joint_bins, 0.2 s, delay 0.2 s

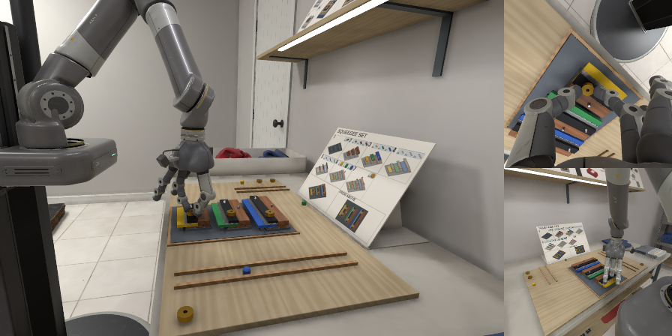R joints -39 31 -61 135 34 48 156, 409 -89 74, -3 4 -100, -69 72 5, 19, tips 0 -23 176, 30 111 168, 0 20 178, -30 111 167. Torso joints 734. Base. Camera 449 -776 341, 16 96 -23, 99 -16 4

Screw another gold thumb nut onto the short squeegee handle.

117 143 111 128 141 146 147 6 128 128 128 128 128 128 128 128 128 128 128 128 126 128 128 128
